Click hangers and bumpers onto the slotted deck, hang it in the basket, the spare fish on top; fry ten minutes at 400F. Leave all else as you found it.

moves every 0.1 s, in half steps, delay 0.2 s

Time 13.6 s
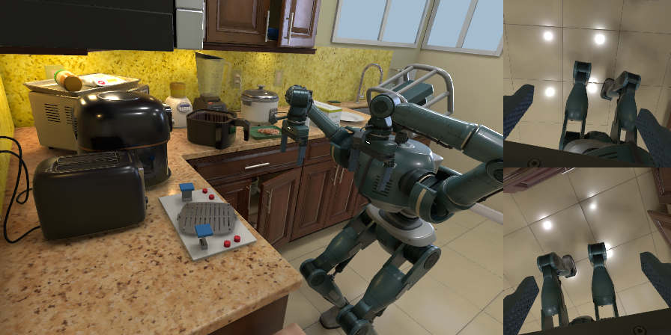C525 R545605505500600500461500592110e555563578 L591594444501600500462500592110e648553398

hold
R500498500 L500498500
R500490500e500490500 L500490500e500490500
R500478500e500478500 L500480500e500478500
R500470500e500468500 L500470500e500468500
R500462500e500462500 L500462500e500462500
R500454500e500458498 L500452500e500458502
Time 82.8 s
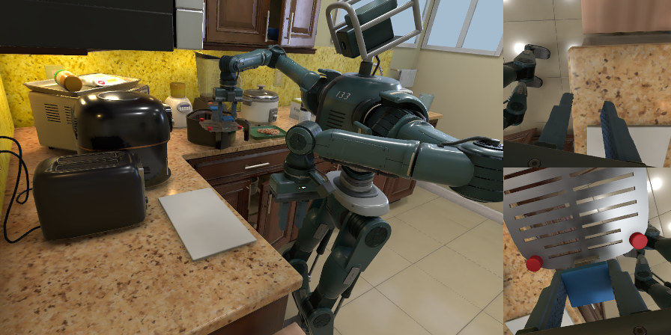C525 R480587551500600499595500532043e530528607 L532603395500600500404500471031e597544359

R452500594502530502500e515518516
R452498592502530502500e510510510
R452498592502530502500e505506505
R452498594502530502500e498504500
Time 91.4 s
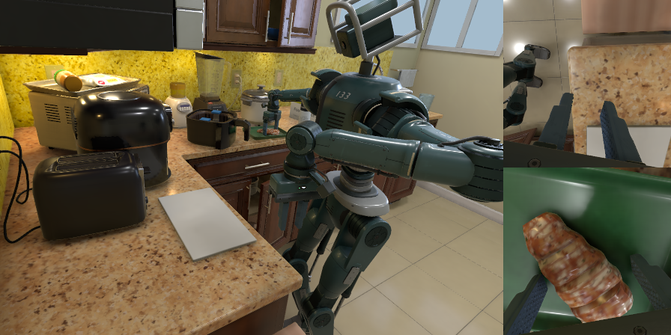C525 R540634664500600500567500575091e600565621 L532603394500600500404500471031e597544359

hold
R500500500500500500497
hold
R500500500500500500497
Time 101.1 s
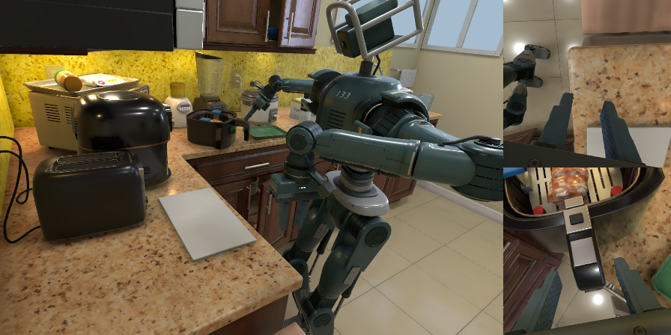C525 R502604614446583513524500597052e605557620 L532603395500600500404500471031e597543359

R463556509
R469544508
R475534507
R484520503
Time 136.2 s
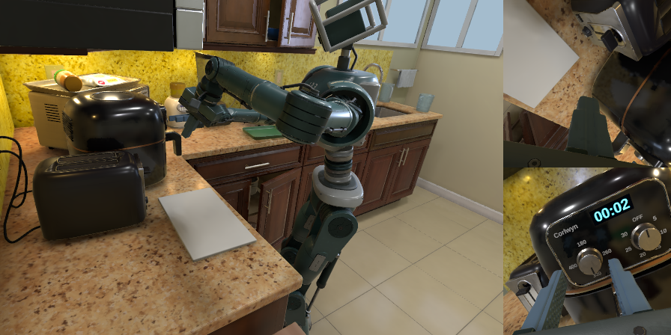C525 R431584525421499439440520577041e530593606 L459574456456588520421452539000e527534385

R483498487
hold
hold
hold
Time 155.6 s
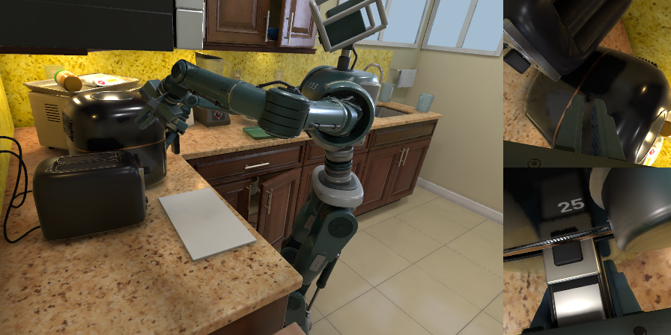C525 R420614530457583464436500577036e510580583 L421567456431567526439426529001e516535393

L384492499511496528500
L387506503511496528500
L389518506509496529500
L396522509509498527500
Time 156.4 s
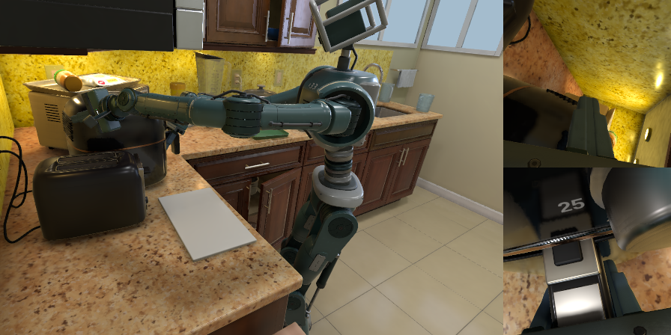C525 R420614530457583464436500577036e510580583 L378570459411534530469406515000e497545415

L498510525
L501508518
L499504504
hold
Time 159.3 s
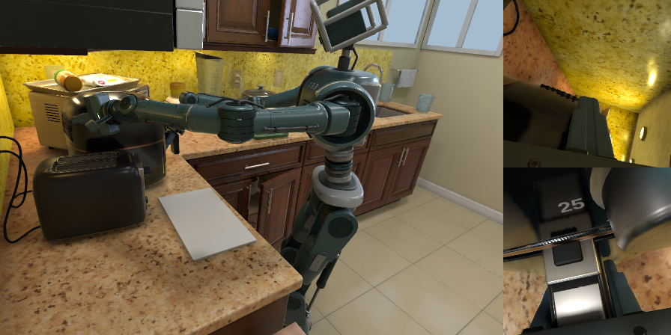C525 R420614530457583464436500577036e510580582 L377571464409530529473405514000e495549418

R481508487500500500500 L502506512
R483508487
hold
hold
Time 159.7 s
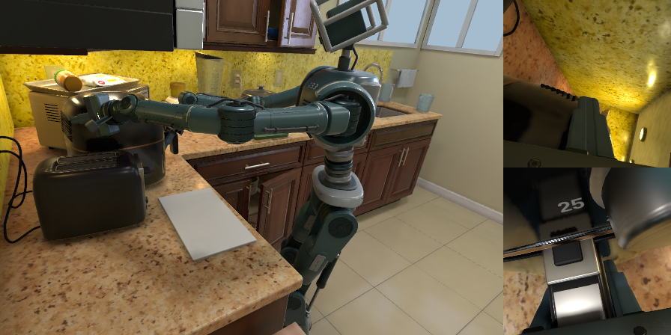C525 R419614530457583464436500577036e509579581 L377571464409530528473405514000e495550418

R490506490 L502506510
R495504493500500500500 L501504506
R497502496 L500504502
R500500500 L500502498
R502500502 L499502496
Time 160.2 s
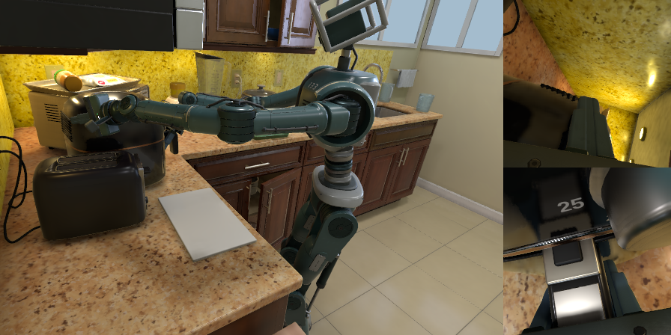C525 R419614530457583464436500577036e510579582 L377571464409530529473405514000e495549417

R505500503
R505500505
hold
hold
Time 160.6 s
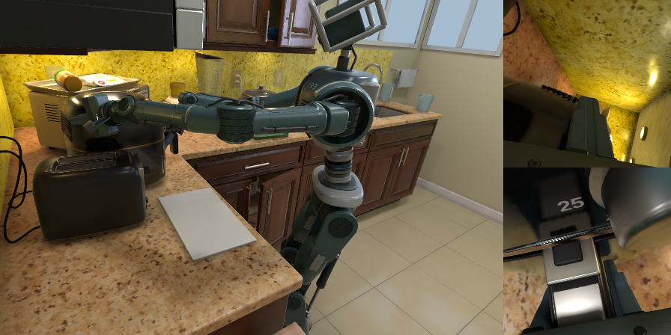C525 R419614530457583464436500577036e510580582 L377572463409530530472405514000e495549417

hold
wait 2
L502498502
L505498503
hold
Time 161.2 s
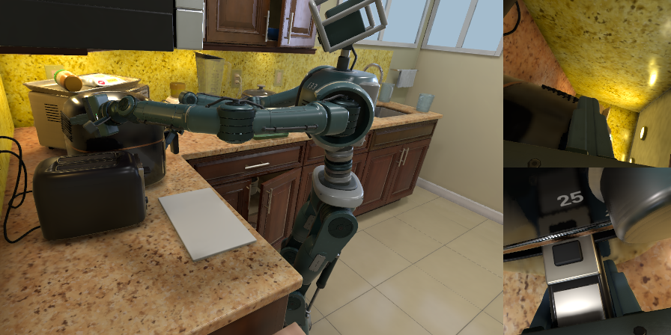C525 R419614530457583464436500577036e510580582 L377572463409530530473405514000e496549417

hold
R529500525
R558500548
R573500564
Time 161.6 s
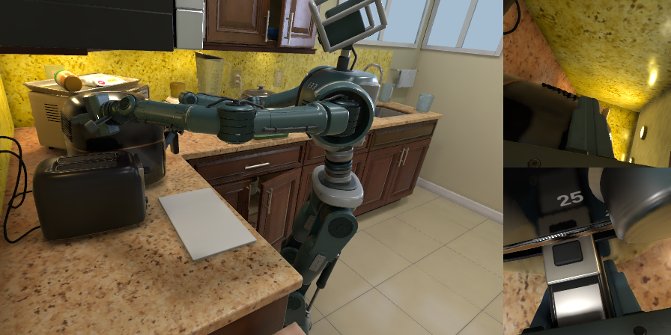C525 R420614530457583464436500577036e511581585 L377572464409530530472405514000e496549417

R573502564
R563502554
R550502542
R529500523
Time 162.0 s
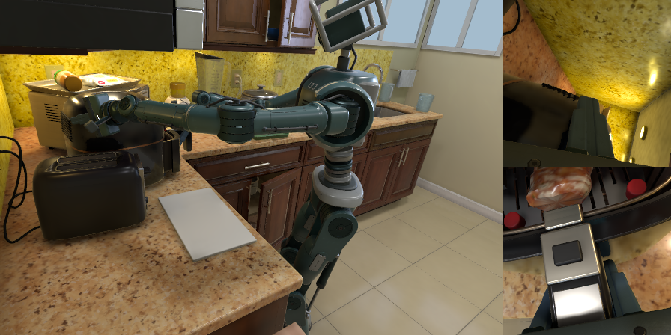C525 R434614543457582463436500577036e522587601 L378572464409530530473405514000e496549417

hold
R502498502
hold
R498500498
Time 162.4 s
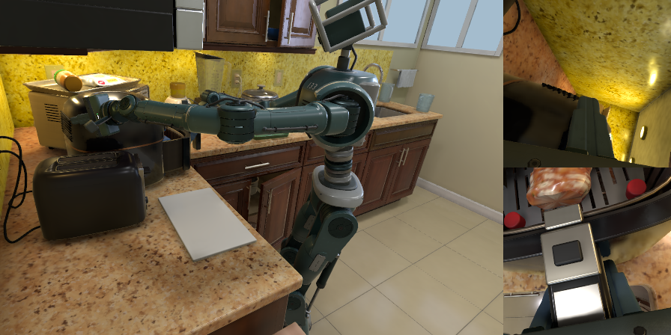C525 R439614547456582463436500577036e525588605 L378571464409530530473405514000e496549417

R478500482
R454500460
R439502444 L498502502
R439502444
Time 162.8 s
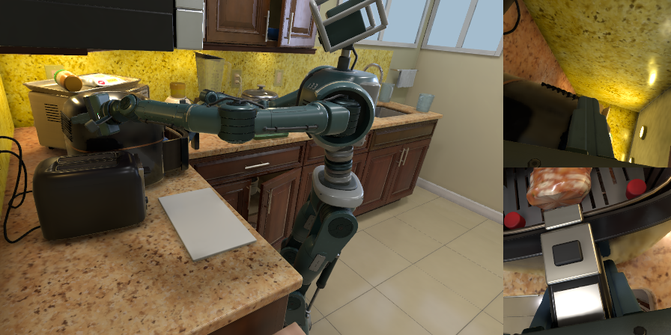C525 R435614543457583464436500577036e521587600 L378571464409530530473405514000e496549417

R447502453500498500500
R456502461
R468502471
R476502478
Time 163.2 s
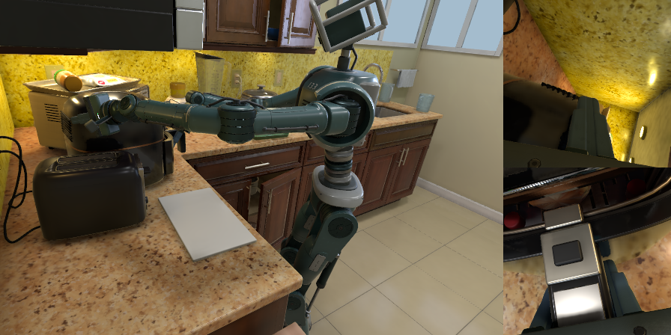C525 R423614533457583463435500576036e512582587 L378571464409530530473405514000e496549417

R479504484
R481504485 L501502504
R488504490
hold
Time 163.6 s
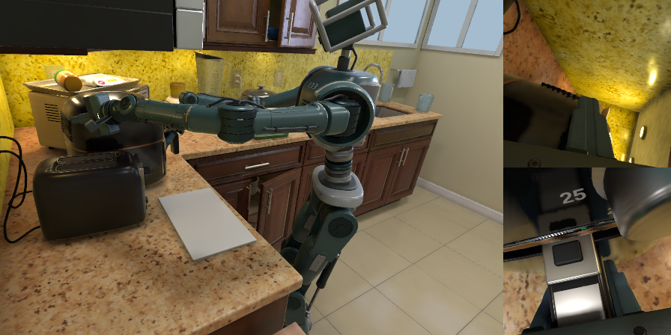C525 R419614530457583463435500576036e510580581 L378571464409530529473405514000e496549417

hold
R490504492499500504500 L501502506
R488504492495500507500 L501502508
R486504490492500510500
R486504488490502512500 L503502508
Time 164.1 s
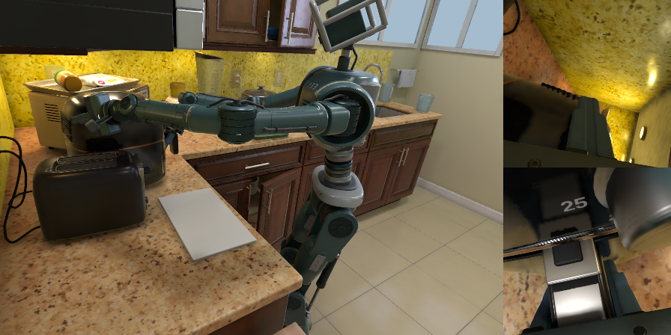C525 R419614530457582463435500576036e510580581 L378571464409530529473405514000e496549417

R488504488492502510500
L503502508
hold
hold
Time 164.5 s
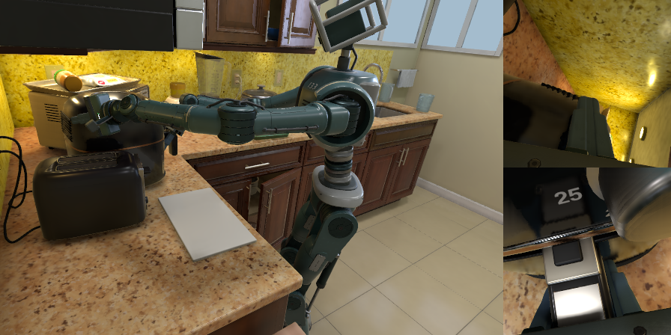C525 R418615529454580461436500577036e511582582 L378571464409530529473405514000e496549417

R492500491498500502500
R495500493502500500500 L501502508
R497500494504500497500 L501502506
R499500496505500495500 L501502504
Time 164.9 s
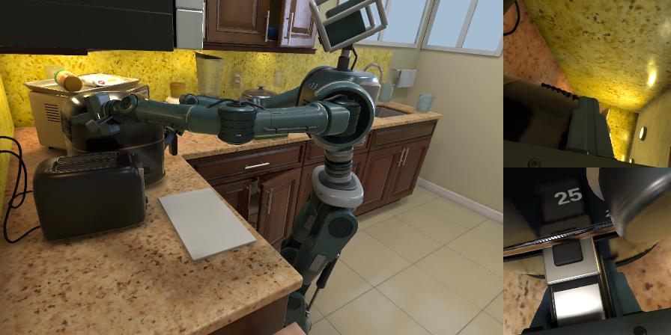C525 R418615529454580461436500577036e511582582 L378571464409530529473405514000e496549417

R500500498 L498502502
R500500498 L498502498
R500500498
hold
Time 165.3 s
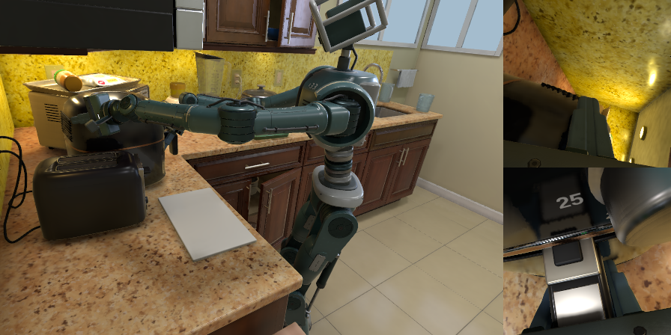C525 R419615530456581463436500577036e510581581 L378571464409530529473405514000e496549417

hold
hold
hold
hold
L497502496
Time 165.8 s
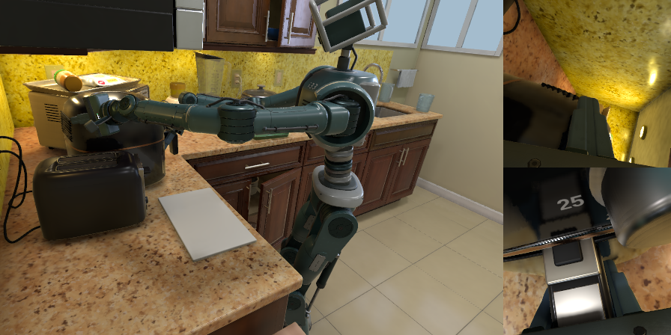C525 R419614530456582463436500577036e510580581 L378571464409530530473405514000e496549417

hold
hold
hold
R495502495497500505500 L501500504
R492504491495500507500 L503500506
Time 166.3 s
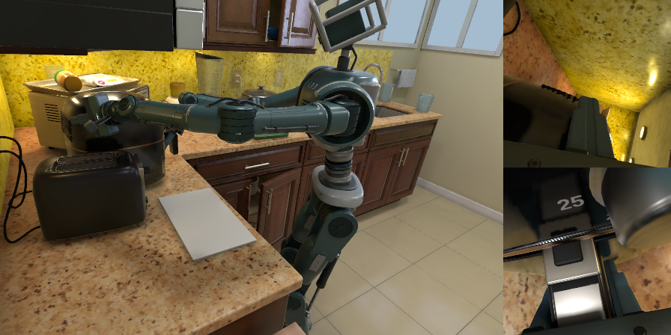C525 R419614530456582463436500577036e510580581 L377571463409530530473405514000e496549417

R490504490494500509500 L501502506
R488504488492500512500 L501504506
R487508486493500507500 L502504510
R487508486500498500500 L502504512
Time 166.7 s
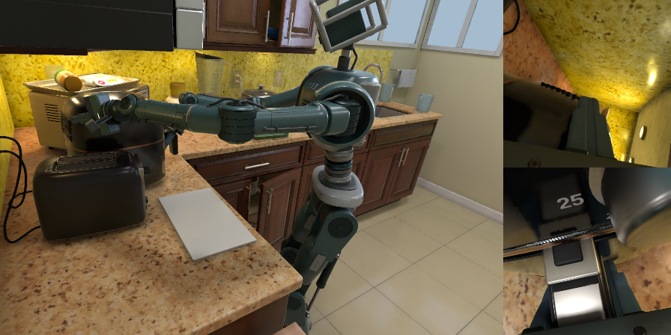C525 R418615529454580462436500577036e511581582 L378571464409530529473405514000e496549417

R489510486505500495500 L503504514
R489510486508500490500 L503504516
R489510486512500488500
R491510485515500483500 L503504518
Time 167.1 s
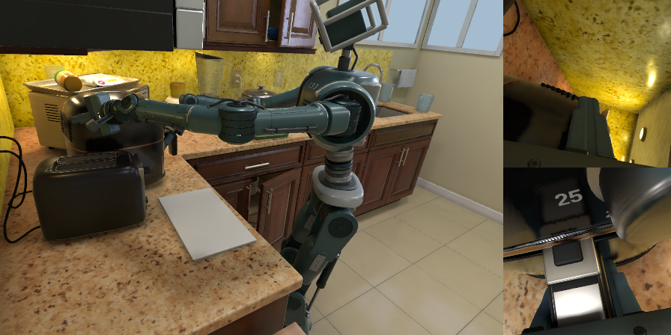C525 R418615529454580461436500577036e510581581 L378571464409530528473405514000e496550417

hold
hold
R493514483
hold
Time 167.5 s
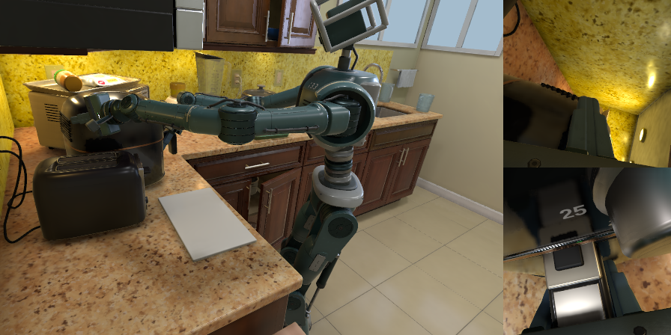C525 R418614529457583464436500577036e509579579 L378571463409530527473405514000e496550417

hold
R496510487507498493500 L503504514
R497506492505500495500 L501502508
R499504496502500498500 L500502502
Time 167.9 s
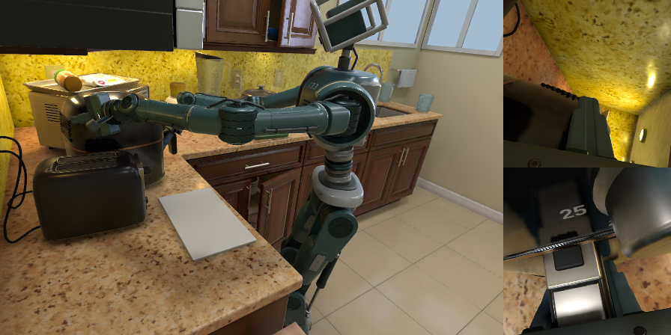C525 R418614529457583464436500577036e509579579 L378571463409530528473405514000e496550417

R500500500500500500500e499494506 L499500496
L501500494
hold
hold
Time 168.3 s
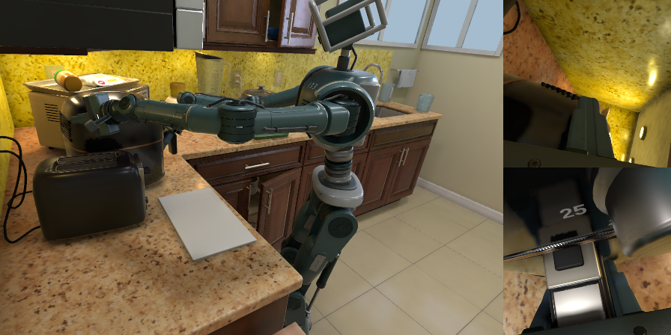C525 R418614529457583464436500577036e509578580 L378571463409530530473405514000e496548416

hold
hold
R500500500500500500516
hold
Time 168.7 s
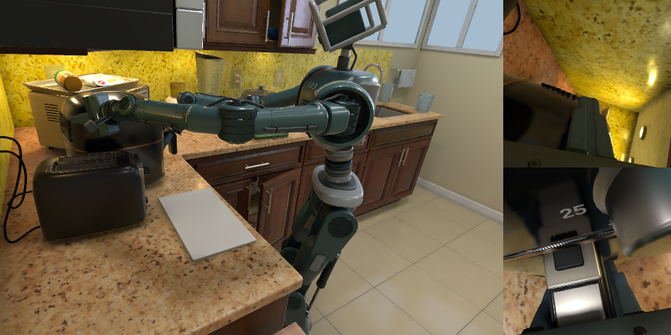C525 R418614529457583464436500577036e509578580 L378571463409530530473405514000e496548416

hold
hold
hold
hold
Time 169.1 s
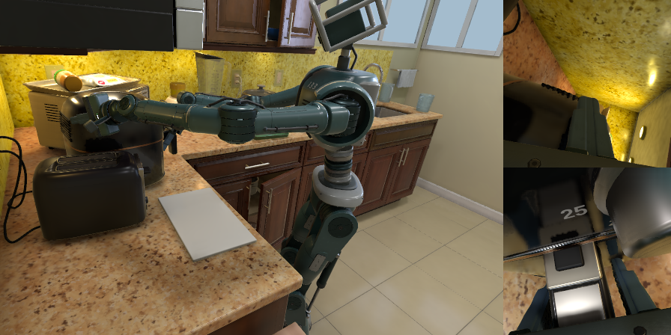C525 R418614529457583464436500577052e509578580 L378571463409530530473405514000e496548416

R507482507494500503500 L510490476499500494500
R517464513489500508500 L527480456496502489500e522460463
R517456513482502515500 L563472464493502483500e538452442
R514456510475504521500 L594476483492504477500e551456432
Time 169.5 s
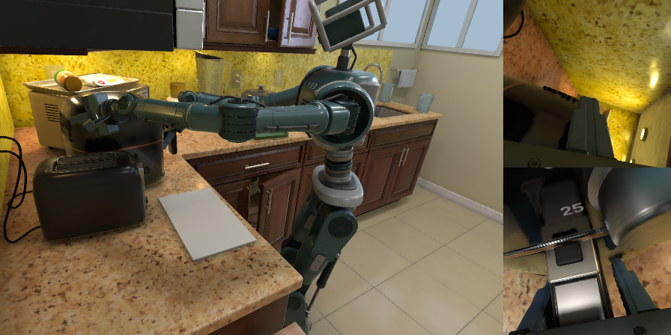C525 R419611531455580461436501577052e511580585 L380569458411534530469406515000e498544412

R512456508471504522500 L606480493491504473500
R512456508471502522500 L611488496489504472500
R510458508471502522500 L612502500489504472500
R510458510474502523500 L613514504489504472500
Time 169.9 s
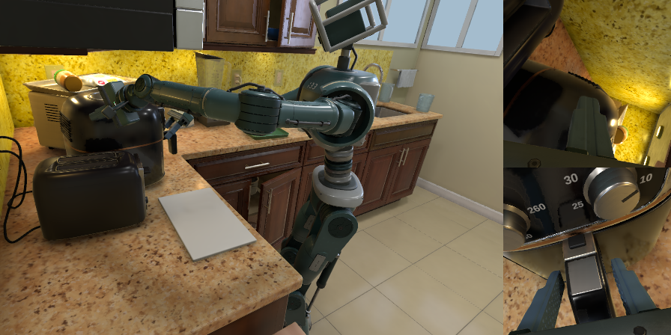C525 R422601533442563448438507578052e518587594 L402565455419552529453415522000e509536399

R508460511474502523500 L613520506491504471500
R504462511471502522500 L613520504491504471500e539488470
R500464512471504522500 L613522504489504472500
R495468515472504523500 L613522504489504472500
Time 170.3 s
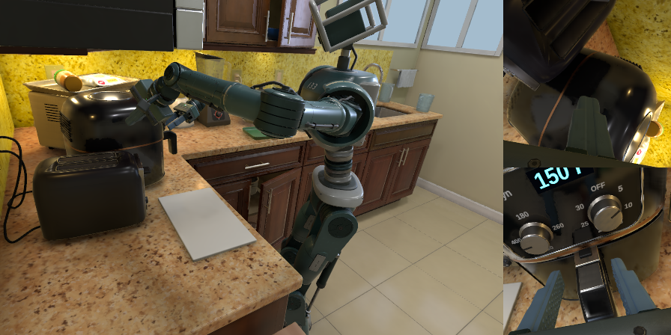C525 R424592535432541439437512577052e525594599 L426568456433569526437428530000e519534391

R489474516474502523500 L611522504491502471500
R483480517473502521500 L604520503491502473500
R477480520471502522500 L588516502492504477500
R476482523473504521500 L565512502493502483500e513494494
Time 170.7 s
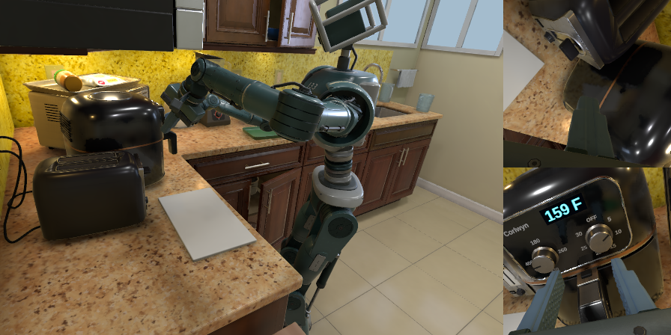C525 R422586539426516435437517576052e530599598 L450573456448583522425444536000e525534386

R484490515484504513500 L535506502496500491500
R495498505
hold
L500500500
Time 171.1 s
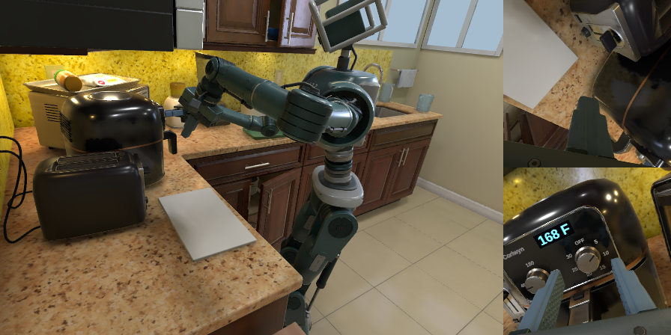C525 R418584542424500435437520575052e531602594 L459574456455587519422451538000e527534385

R498500498500500500489
R486502488
R471502477
R468502471
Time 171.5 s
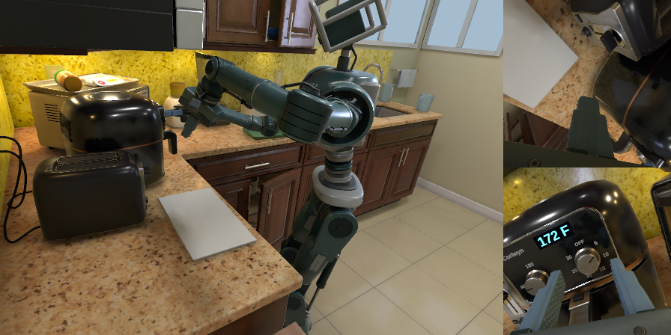C525 R417584541424500435437520575041e530602592 L459574456455587519422451539000e527534385

R473502476
R486500488
hold
hold
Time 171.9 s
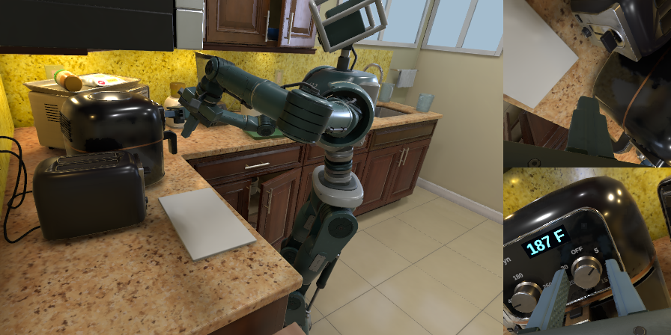C525 R412584536424500435437520575041e525600587 L459574456455587519422451538000e527534385

R500500500
R500500500500500500460
hold
hold
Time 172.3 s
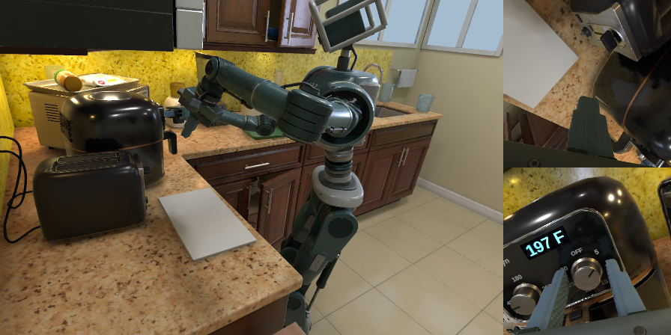C525 R411584536424500435437520575039e525600587 L459574456455587519422451538000e527534385

hold
hold
hold
hold
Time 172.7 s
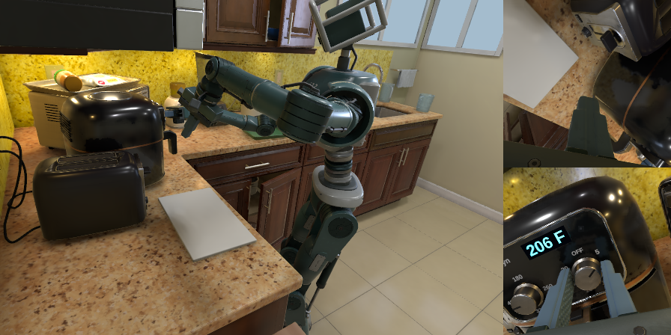C525 R412584536424500435437520575031e525600587 L459574456455587520422451538000e527534385

hold
R498500502
hold
hold
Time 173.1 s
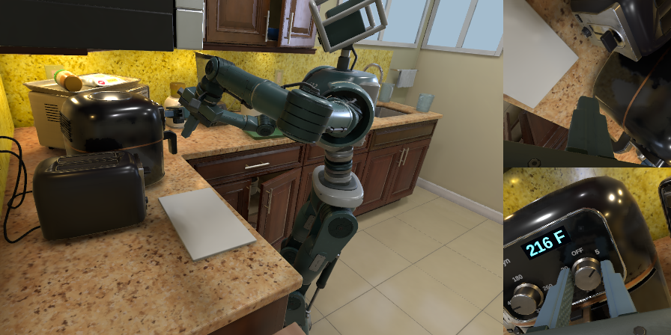C525 R412584536424500435437520575031e525600587 L459574456455587520422451538000e527534385

R498500502490500492500
R498500502476500480500
R498500502457500463500e499496506
R498500502442500450500
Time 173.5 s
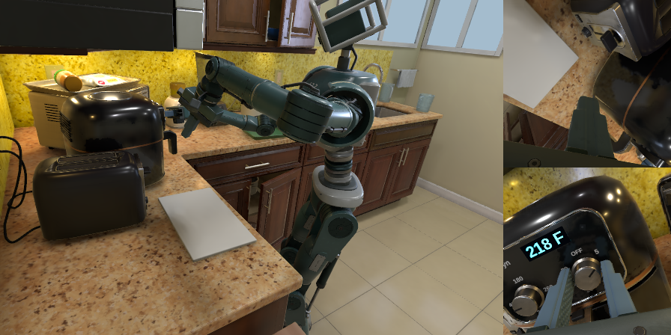C525 R412584536424500435438530573031e525600587 L459574456455587520422451538000e527534385

R498500502440500450500
R498500500450500458500
R500500500469500475500
hold
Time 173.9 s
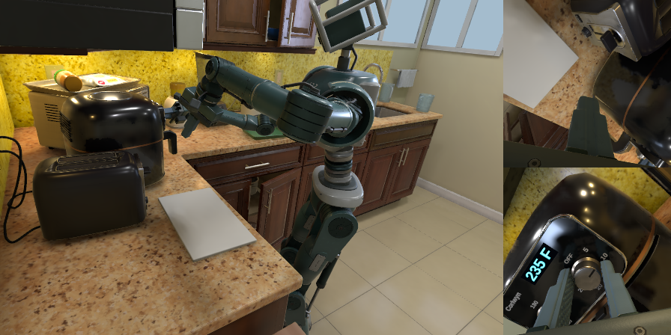C525 R411584536424500435456572553031e525599588 L459574456455587520422451538000e527534385

hold
hold
hold
hold
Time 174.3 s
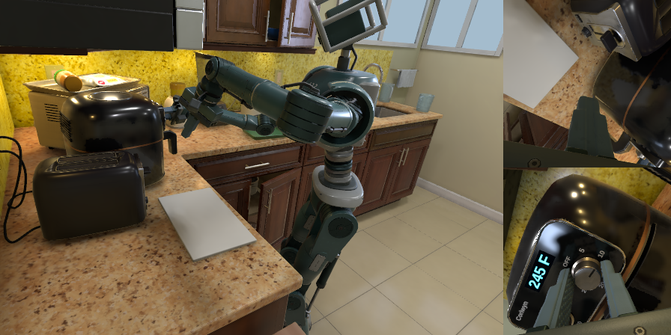C525 R411584536424500435459577549031e525599588 L459574456455587520422451538000e527534385

hold
hold
R500500500498500500511
hold
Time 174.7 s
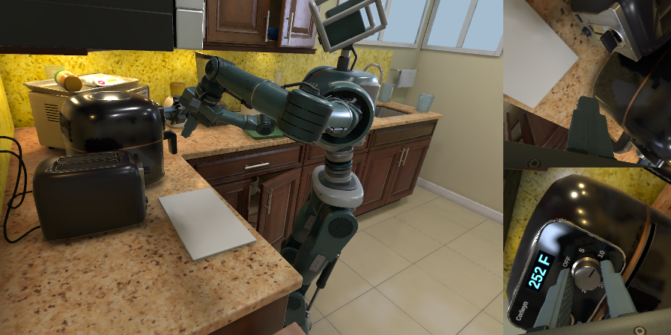C525 R411584536424500435459577549031e525599588 L459574456455587520422451538000e527534385

hold
hold
hold
hold
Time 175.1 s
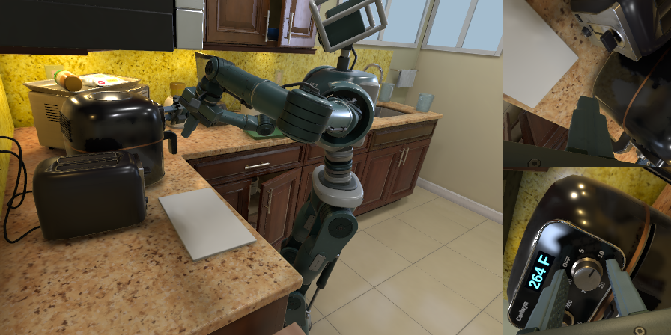C525 R411584536424500435459577549042e525600588 L459574456455587519422451538000e527534385

R524500522 L500500500500500500540
R551500544 L500500500500500500540
R568502559 L500500502500500500540
R570500558 L500500502500500500540
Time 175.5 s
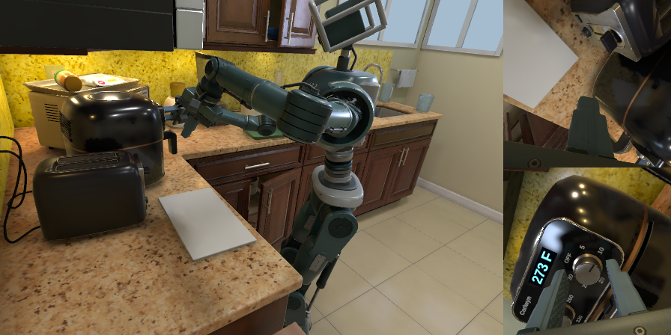C525 R417584541424500436459577549042e530602593 L459574456455587520422451538006e527534385

R560500550 L500500500500500500540
R545500536 L500500500500500500535
R524500520
hold
